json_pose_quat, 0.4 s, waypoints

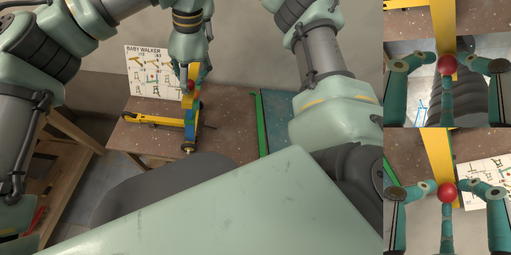R 581 -246 445, 0 0 -100, 95 31 0, 39, tips 0 -27 147, 24 13 147, -24 13 147. L 399 -141 446, 0 0 -100, -8 -100 0, 39, tips 0 28 147, 24 -14 147, -24 -14 147. Base. Camera 91 -28 742, 48 -19 -86, -37 -93 0
{"right": {"position": [0.581, -0.246, 0.445], "rotation": [0.001, -0.586, -0.811, -0.002], "gripper": 0.039, "thumb": [0.000, -0.027, 0.147], "index": [0.024, 0.013, 0.147], "middle": [-0.024, 0.013, 0.147]}, "left": {"position": [0.399, -0.141, 0.446], "rotation": [0.000, 0.999, -0.040, 0.000], "gripper": 0.039, "thumb": [0.000, 0.028, 0.147], "index": [0.024, -0.014, 0.147], "middle": [-0.024, -0.014, 0.147]}, "base": [0.000, 0.000, 0.000]}

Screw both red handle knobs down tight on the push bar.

{"right": {"position": [0.582, -0.246, 0.446], "rotation": [0.001, -0.284, -0.959, 0.001], "middle": [-0.023, 0.013, 0.147]}, "left": {"rotation": [-0.001, 0.964, 0.267, -0.001], "thumb": [0.000, 0.027, 0.146], "middle": [-0.023, -0.013, 0.147]}}
